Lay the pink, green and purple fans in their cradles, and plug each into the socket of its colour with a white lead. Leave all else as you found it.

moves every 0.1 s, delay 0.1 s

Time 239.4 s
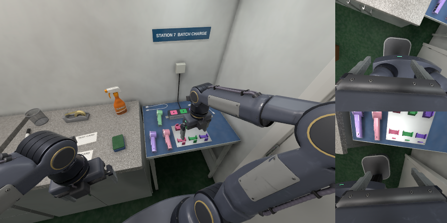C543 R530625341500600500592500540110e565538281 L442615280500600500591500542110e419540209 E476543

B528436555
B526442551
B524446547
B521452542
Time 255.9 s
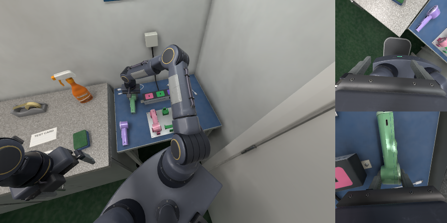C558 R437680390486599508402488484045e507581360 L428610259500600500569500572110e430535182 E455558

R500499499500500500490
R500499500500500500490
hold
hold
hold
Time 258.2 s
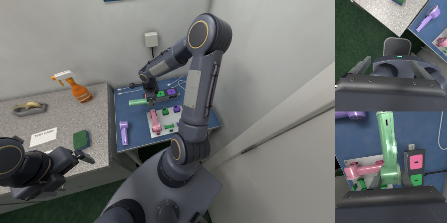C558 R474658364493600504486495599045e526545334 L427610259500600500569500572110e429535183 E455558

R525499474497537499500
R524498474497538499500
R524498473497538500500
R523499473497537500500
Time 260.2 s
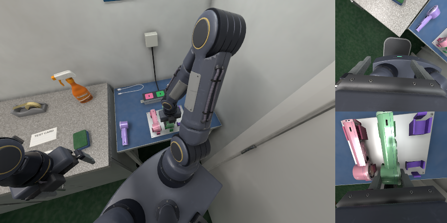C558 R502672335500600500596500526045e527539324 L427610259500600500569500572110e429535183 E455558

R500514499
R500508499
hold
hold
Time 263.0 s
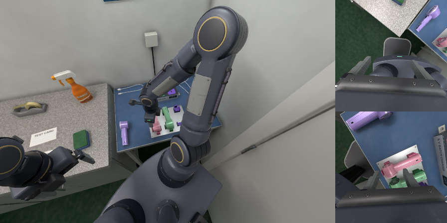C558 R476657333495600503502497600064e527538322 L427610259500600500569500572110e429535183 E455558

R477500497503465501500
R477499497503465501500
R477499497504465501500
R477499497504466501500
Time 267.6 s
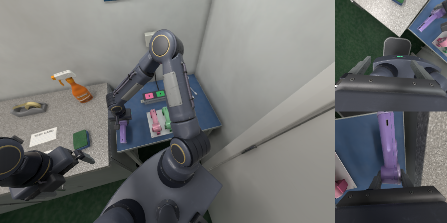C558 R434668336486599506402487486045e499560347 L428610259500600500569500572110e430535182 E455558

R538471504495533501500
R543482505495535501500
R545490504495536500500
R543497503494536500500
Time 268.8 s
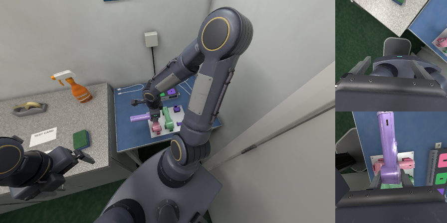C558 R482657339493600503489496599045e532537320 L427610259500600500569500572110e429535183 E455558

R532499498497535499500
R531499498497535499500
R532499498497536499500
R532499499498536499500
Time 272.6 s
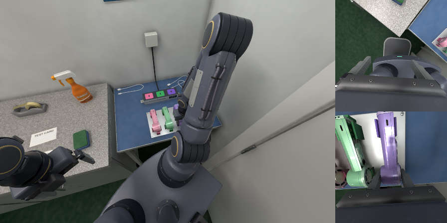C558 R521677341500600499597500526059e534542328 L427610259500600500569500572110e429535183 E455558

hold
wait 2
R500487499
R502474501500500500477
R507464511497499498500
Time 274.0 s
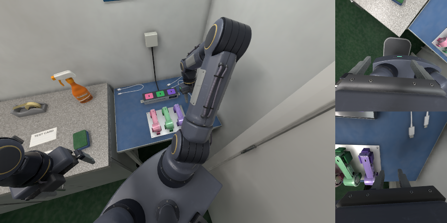C558 R535661373517594471592496540036e537549336 L427610259500600500569500572110e429535183 E455558

R525503553485493494500
R524509549486494495500
R521515543489496495500
R515518530493497496500
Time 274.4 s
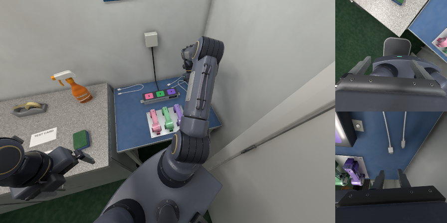C558 R545663394527584453587499549036e533572356 L427610259500600500569500572110e429535182 E455558

R510516519496498497500
R506510509
hold
hold
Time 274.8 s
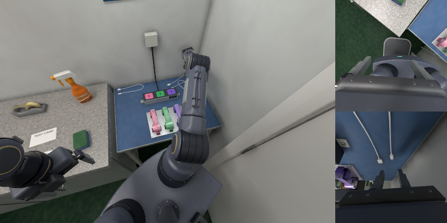C558 R550669404531578447586501551036e531590364 L427610259500600500569500572110e429535182 E455558

hold
hold
hold
R501508500500499500489
R501518501
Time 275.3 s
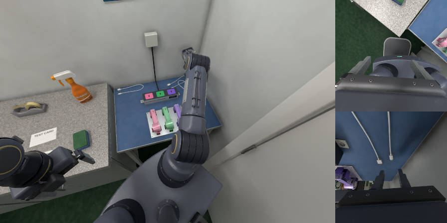C558 R550669404532579447586500551036e531590364 L427610259500600500569500572110e429535182 E455558

R501524501
R501525500
R502522498
R502517497501499500500
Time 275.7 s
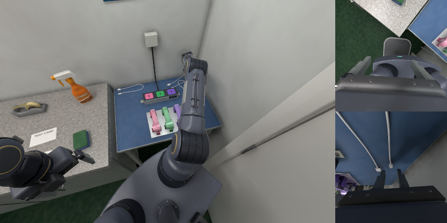C558 R550680405532578447585500552025e530599366 L427610259500600500569500572110e429535182 E455558

R501509497
hold
hold
R500502498499500501475
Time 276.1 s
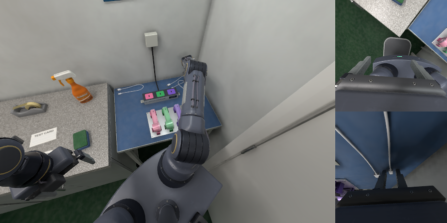C558 R551683404533579448585500553025e530599366 L427610259500600500569500572110e429535183 E455558

hold
R500502498500500500500
hold
hold
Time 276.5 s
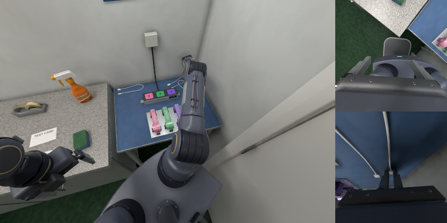C558 R551683405533579448585500553010e530600366 L427610259500600500569500572110e429535183 E455558

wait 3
R498490495501501500500
R495479493503503498500
R489473489509508492500e499457490
R482477484514514487500
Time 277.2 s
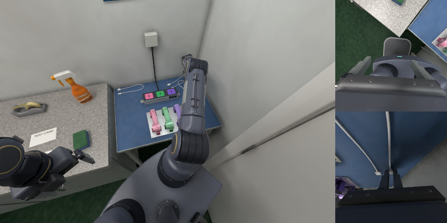C558 R550678403533580449586496550010e530590363 L427610259500600500569500572110e429535182 E455558

R480482481518518484500
R481486481520519484500
R483488482520520485500
R484489483521520486500
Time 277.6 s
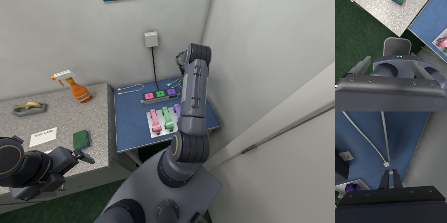C558 R542671396540583462591466523010e525571357 L427610259500600500569500572110e429535182 E455558

R485490484521520487500
R484490483521520487500
R485490483522520488500
R485490483522520489500
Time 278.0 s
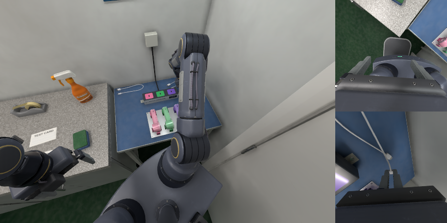C558 R535667389547585475584449484010e518560349 L427610259500600500569500572110e429535182 E455558

R485490483522520491500
R485490483522519491500
R484489482524520491500
R484490481524520492500e485483482
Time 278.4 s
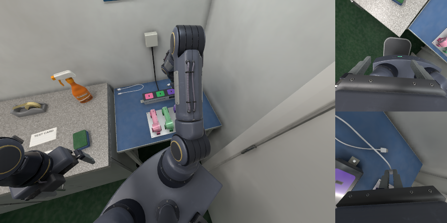C558 R529663383554584488567449446010e511552342 L427610259500600500569500572110e429535183 E455558

R483490480525519494500
R482490479525519494500
R479490478525519495500
R479491477524518496500
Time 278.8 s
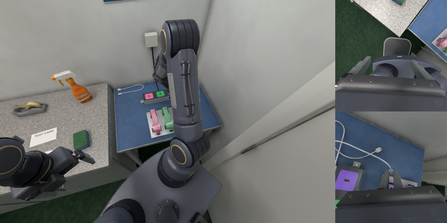C558 R522660375560580502545469416010e504546334 L427610259500600500569500572110e429535183 E455558

R482497480519513498500
R487503485512509499500
R493504492506505499500
hold
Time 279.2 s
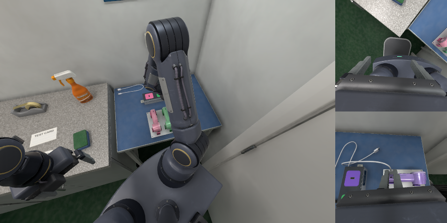C558 R515659368563577510529489405010e497545330 L427610259500600500569500572110e429535183 E455558

hold
hold
hold
R499504499501498496500
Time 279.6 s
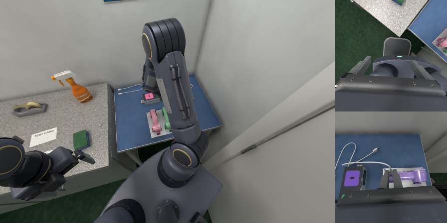C558 R515659367564576511528490405010e496545330 L428610259500600500569500572110e429535183 E455558

R498508499502496492500
R498511499503494488500
R499512499503494487500
R499511498502496490500
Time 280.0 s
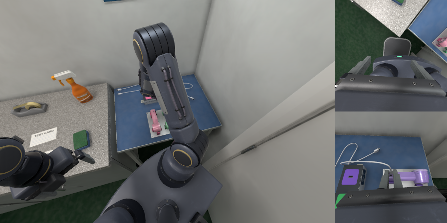C558 R514662367570569515532489406010e488550331 L427610259500600500569500572110e429535183 E455558

R500509499501498495500
R501506499501499498500
R501504499
R501502499500501500500
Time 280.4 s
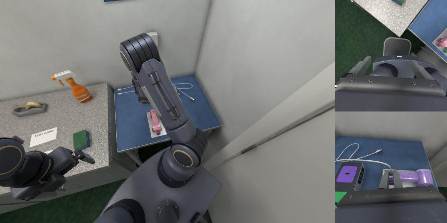C558 R514667367576562520534488407010e479556332 L428610259500600500569500572110e430535183 E455558

R501501500500503500500
R501501500500504501500
R501501500500504501500
R500501500500505501500
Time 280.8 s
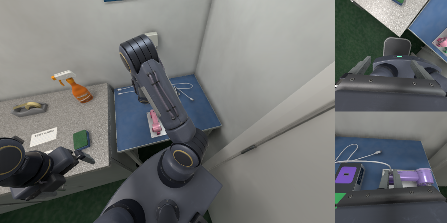C558 R514667367577561518531488406010e479557333 L428610259500600500569500572110e430535183 E455558

R500501500500506500500
R500501500500506500500
R500500499500505501500
R500500499500504501500
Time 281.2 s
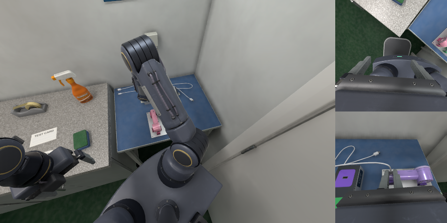C558 R514667367579561511524488404010e479558335 L428610259500600500569500572110e430535183 E455558

hold
R501500500500497500500
R501500500500493501500e501497497
R501500500500493501500
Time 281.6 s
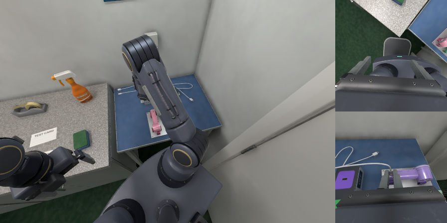C558 R514667367578561511524488404011e479558334 L428610259500600500569500572110e430535183 E455558

R500500501
R500500502500500500500
R500500502500503500500
R500500501
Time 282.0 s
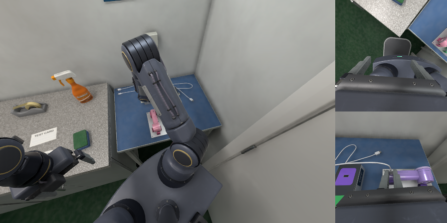C558 R514667368578562514527488405011e479558334 L428610259500600500569500572110e429535183 E455558

hold
R500500501
R500500501501499501500
hold
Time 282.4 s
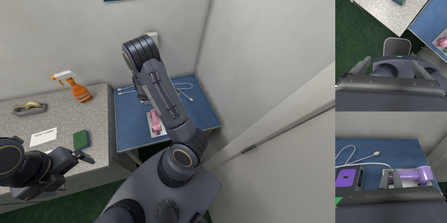C558 R514667368578561512525487404010e480558335 L428610259500600500569500572110e430535183 E455558

hold
R500500501503499501500
R500500500505498502500
R500500500506500502500
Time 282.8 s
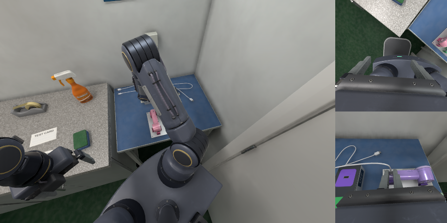C558 R514667368577562515526490404011e479558334 L427610259500600500569500572110e429535183 E455558

R500500500507502502500
R500500500506502502500
R500500500506500502500
R500500499506498502500
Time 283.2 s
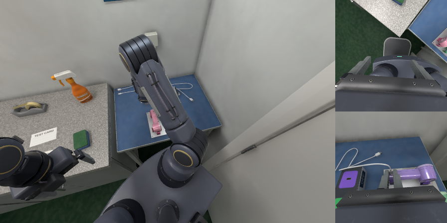C558 R514667368577562518524497403010e478557333 L427610259500600500569500572110e429535183 E455558

R501501499505497502500
R501501500503499504500
R501501500500502505500
R500502500499501499500
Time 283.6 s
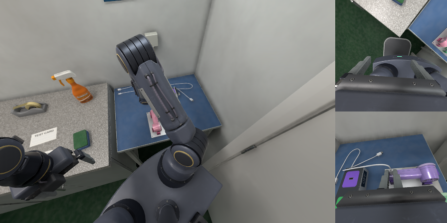C558 R514667368574564522526504403010e477556331 L428610259500600500569500572110e430535183 E455558

R500502500499500492500
R500503500500499495500
R501502500500499502500
R501502500500499505500
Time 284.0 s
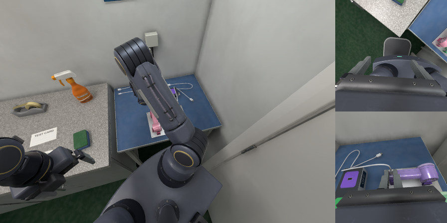C558 R514668368578559521526501403010e475559331 L428610259500600500569500572110e430535183 E455558

hold
hold
R501503499500500502500
R501504498501500502500
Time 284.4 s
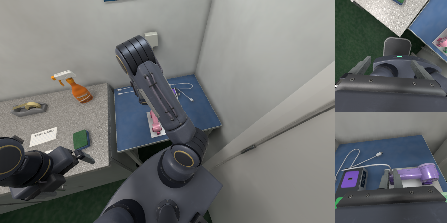C558 R514668368576562522526502403010e476557331 L427610259500600500569500572110e430535183 E455558

R501505499500500500500
R500506499499500497500
R500506499499500499500
R501506498501500503500
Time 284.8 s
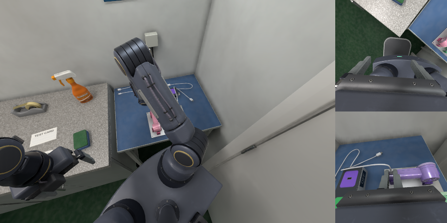C558 R514668368578559522526502403010e474559331 L428610259500600500569500572110e430535183 E455558

R501506499499500505500e508498504
R501505500497500504500e511498507
Re506500505
R501506500499500501500
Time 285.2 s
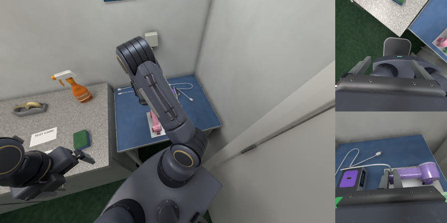C558 R514669368576561522526502403011e476558332 L428610259500600500569500572110e430535183 E455558

R501506500500500501500
hold
hold
R501502499
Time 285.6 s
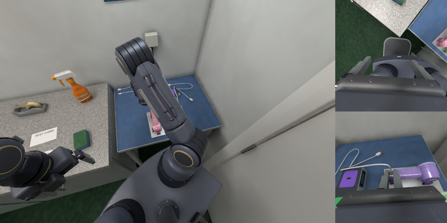C558 R514669368577561522526502403011e475559332 L428610259500600500569500572110e430535183 E455558

R501499499499500502511
hold
R501499499500500501500
hold
